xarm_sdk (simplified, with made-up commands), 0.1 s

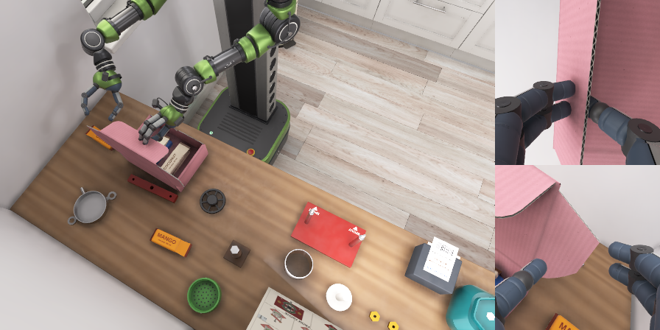R 564 -185 1030, 91 24 -32, 38 -78 49, 59, tips 0 -39 145, 12 37 146, -12 38 147. L 574 24 1040, 98 -20 -3, -3 1 -100, 0, tips 0 6 143, 12 -10 144, -12 -12 145. Base. Camera 808 585 1965, -31 -23 -92, -49 87 -5
right.set_servo_cartesian([564.1, -184.6, 1030.3, 123.4, -54.1, 76.8])
right.set_gripper_position(398)
right.move_thumb(0.0, -38.6, 145.4)
right.move_index(11.5, 37.2, 146.0)
right.move_middle(-11.5, 37.9, 146.9)
left.set_servo_cartesian([574.0, 23.5, 1039.6, -91.8, 0.1, -101.7])
left.set_gripper_position(0)
left.move_thumb(0.0, 5.8, 143.3)
left.move_index(11.5, -10.2, 143.6)
left.move_middle(-11.5, -12.2, 145.1)
base.move(0.0, 0.0, 0.0)

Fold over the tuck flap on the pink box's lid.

right.set_servo_cartesian([564.7, -184.6, 1030.0, 123.4, -54.1, 76.5])
right.set_gripper_position(403)
right.move_thumb(0.0, -38.8, 145.4)
right.move_index(11.5, 37.6, 146.1)
right.move_middle(-11.5, 38.6, 146.9)
left.set_servo_cartesian([573.6, 23.8, 1034.2, -93.5, -0.1, -102.0])
left.move_thumb(0.0, -8.8, 135.0)
left.move_index(11.5, -0.7, 139.6)
left.move_middle(-11.5, 9.1, 135.5)
base.move(0.1, 0.0, 0.0)
